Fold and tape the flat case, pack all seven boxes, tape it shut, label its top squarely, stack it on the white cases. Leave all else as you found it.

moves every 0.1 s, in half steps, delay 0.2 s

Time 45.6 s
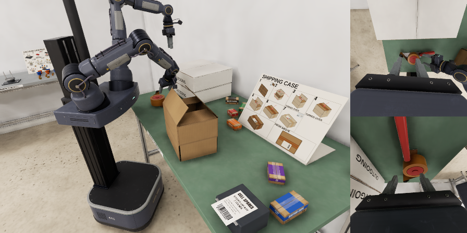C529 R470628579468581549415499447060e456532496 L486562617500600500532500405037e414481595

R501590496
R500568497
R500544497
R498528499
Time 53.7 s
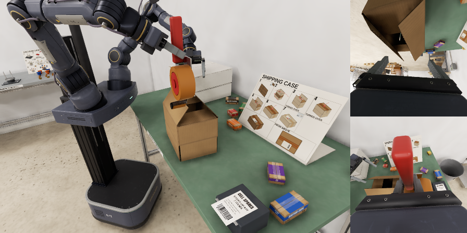C529 R499534414576560526531502405022e384492430 L509575482497571430600500495110e465502579

B486507493
hold
hold
hold
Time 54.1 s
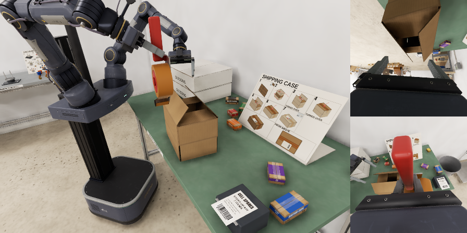C529 R487533418577560522527501404022e371492440 L500575486495571430600500492110e458503585

hold
hold
hold
hold
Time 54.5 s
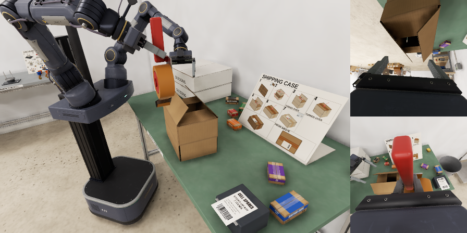C529 R487533418577560522527501404022e371492440 L500575486494571430600500492110e458503585

hold
hold
R509516495 L497518503
R524538486 L497540503
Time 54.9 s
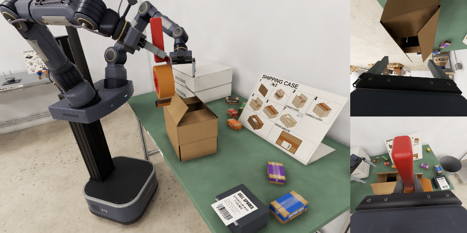C529 R487533418577560522527501404022e371492440 L500575486494571430600500492110e458503585

R543564476500500497500 L499564502
R553578471498502496500 L496572502
R557588469 L492572501
R560586472498502496500 L489564501
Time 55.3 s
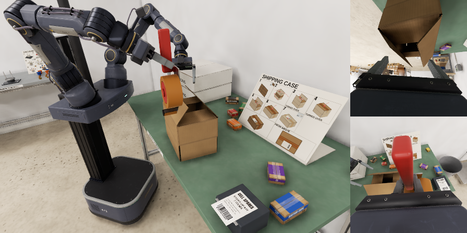C529 R494544414578559522527501404022e376496435 L500585486494571430600500492110e461506584

R567576485 L490558502
R576568503 L493558502
R578550528 L496550502
R571536546 L497542503500500500500
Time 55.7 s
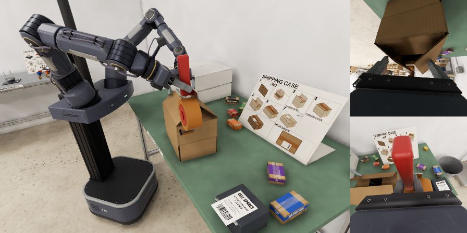C529 R508562409579558521526500403022e389509427 L498598486495571430600500492110e466513584

R545520553 L497534503
R514510546 L499528504
R495502540
R492498535
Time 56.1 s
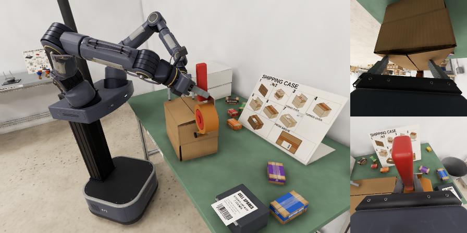C529 R521570417579558521526499403022e402516428 L498604486495570429600500492110e470517583

R491494529
R492494525
R494496516
hold
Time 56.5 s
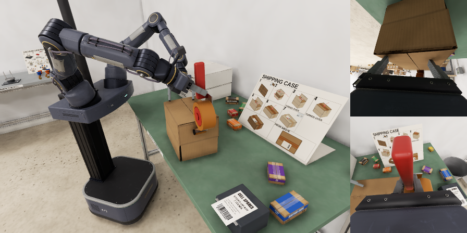C529 R519571424579558519525497403022e400513430 L498605486494570429600500492110e470518584

hold
R497496510
R495496512
R495488512
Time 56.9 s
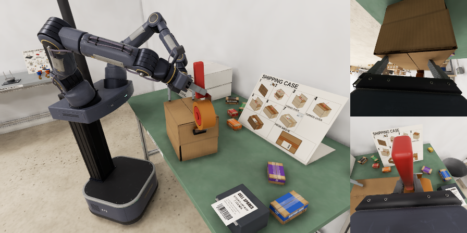C529 R519571424579558519525497403022e400512430 L498605486494570429600500492109e470518584

R497478510
R497470510
R497466510
R498464509
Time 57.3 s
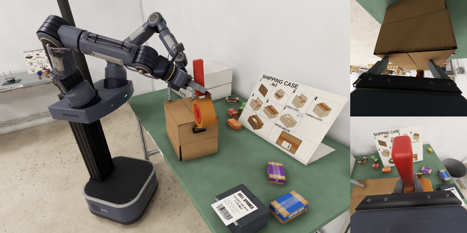C529 R519568424579558518526496403022e399511431 L498605486494570429600500492109e470518584

R500464510
R498468512
R496472517
R494482526
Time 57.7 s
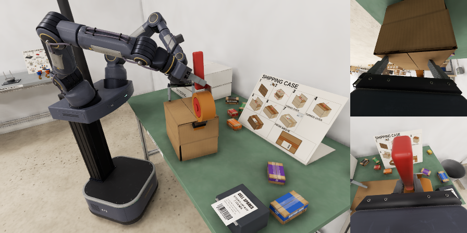C529 R519561425579558519525496403022e399508433 L498605486494570429600500492109e470518584

R492494535
R484500557500500500500
R478502577497500500500
R477502582493500499500
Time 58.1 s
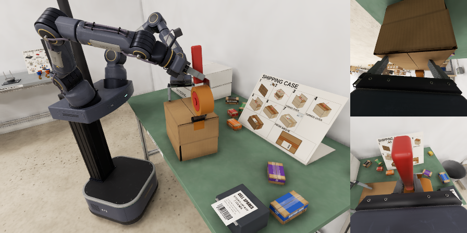C529 R518558430580557519525497403022e397505435 L498605486494570429600500492110e470518583

R477502582491498498500
R477502582488498498500
R477502582488500498500
R479502579487500497500
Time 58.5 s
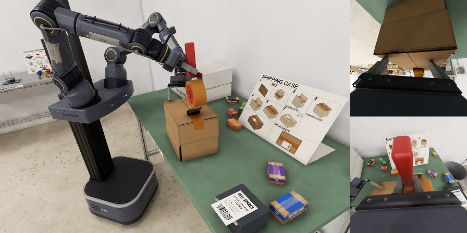C529 R513557447581557516525492404022e393498441 L498605486495570429600500492110e470518583

R481502567487500497500 L499510504
R487502544 L501500506
L506488508
L518478510499500502500
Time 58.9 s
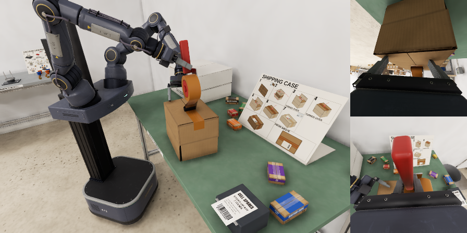C529 R509557463582557510525482405022e391489454 L498605486494570429600500492110e470518583

L529472511493496499500
L555478522487492500500
L578488531482490500500e523548545
L593496535479488501500e527566549
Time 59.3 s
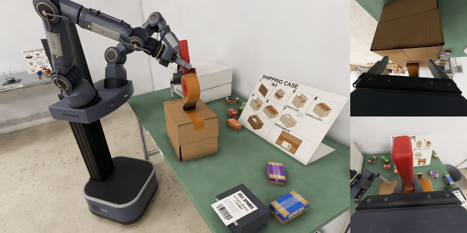C529 R509557463582557511525482405022e391489454 L503601488496568427600500494110e470518585

L594504536477486499500
L574514527477486499500
L549524520480488499500
L524530509484492497500
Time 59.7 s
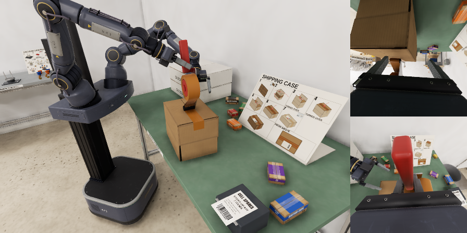C529 R509557463581557510525482405022e391489454 L523601495503556417600500503110e475530595

L507530504490494497500
L499522502496496499500
hold
hold
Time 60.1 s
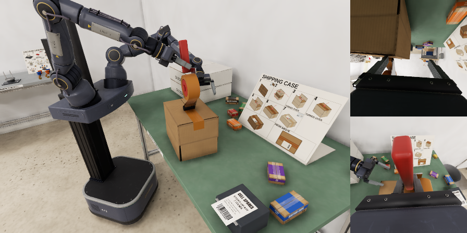C529 R509557463582557511525482405022e391489454 L527605497507545411600502509110e477542601

hold
hold
Re506500505
Re505496512
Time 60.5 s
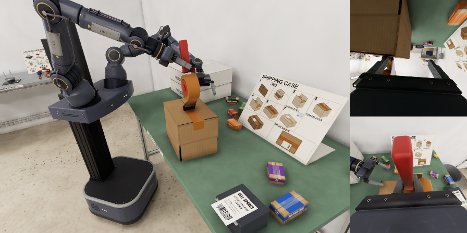C529 R509557463582557511525482405022e391489454 L527605497507545411600503509110e478543601

Re506496515
Re507496516
Re507496516
Re506496518
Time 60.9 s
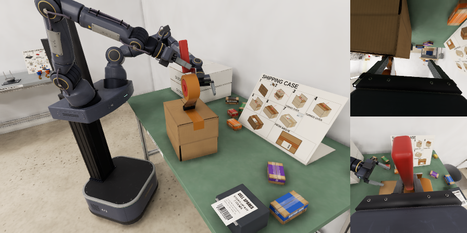C529 R509557463582557511525482405022e392489456 L527605497507545411600504509110e478543601

Re508496519
R497502510496500499500
R490502531491500498500
R484504554487498497500
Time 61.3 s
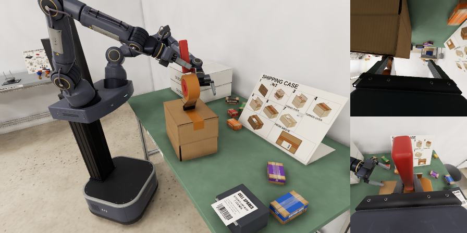C529 R509557463582557511525482405022e392487460 L528605496507545411600504509110e478543601

R480504569484498494500
R479508576479500493500
R477510587475500492500
R475514596472498493500e500490601
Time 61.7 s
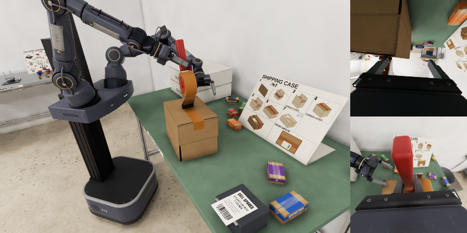C529 R506558474584555504524470408022e391484468 L528605496507545411599503509110e478543601

R470518605471498491500e496496611
R469522607471500491500e493506624
R469524607471500491500e490516632
R470526602472500493500e484526632
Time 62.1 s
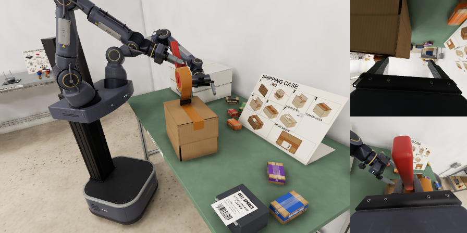C529 R501561494587548492521447418022e390482491 L528605496507545411600503509110e478543601

R470526599474500494500e479536626
R474524588478500495500e476540607
R478520577481498495500e479540589
R481516564487498494500e480534569
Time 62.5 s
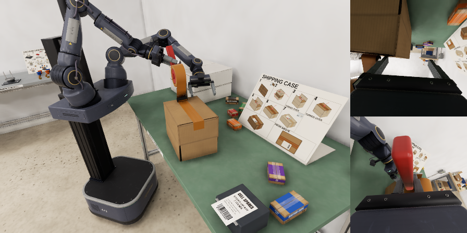C529 R495566516589540481517429432022e387487520 L528605497507545411600503509110e478543601

R485512550491498495500e487524541
R488510539494498498500e496514517
R491508526e500508510
R492510519
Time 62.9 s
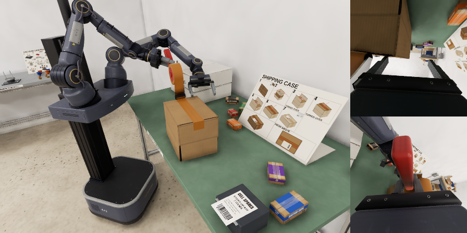C529 R491570529591535477515422440022e382494535 L528605497507545411599504509110e478543601

R495514509
R498518499497500497500
R501514486
R502514481
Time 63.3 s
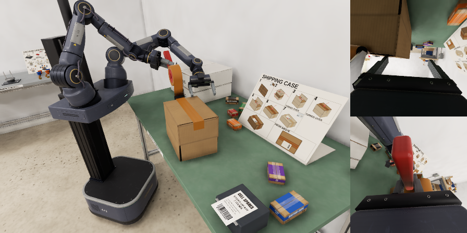C529 R491574532591535477515421440022e383497538 L528605497507545411600504509110e478543601

R501518486
R499526489
R499528492
R499528492
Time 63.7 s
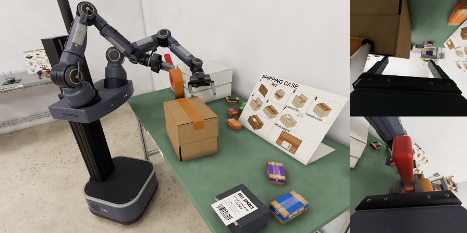C529 R491578530591535478516422439022e386498538 L528605497507545411599504509110e478543601

R499526492
R500518484497502500500
R504494473510502503500
R508474462521500507500
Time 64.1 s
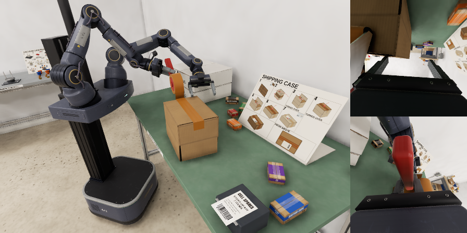C529 R491584530591536478516423439022e389501540 L528605497507545411599504509110e478543601

R509468458525500508500
R507472464522500505500
R505482475513502503500
R500490487503502500500
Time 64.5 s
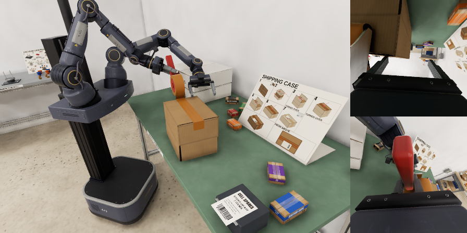C529 R493580523589544486520436426022e392494529 L528605497507545411600504509110e478543601

hold
hold
R496492507497500500500 L497506500
R492482516498500499500 L499492502
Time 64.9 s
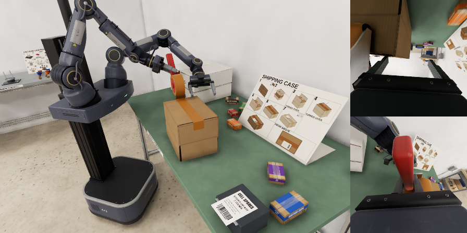C529 R494578521588546488520440423022e393491522 L528605497507544411599504509110e478543601

R483456520503500500500 L503468503
R477430512507500501500 L509446505
R474410497509500502500 L521442512
R477406481509500502500 L533450520
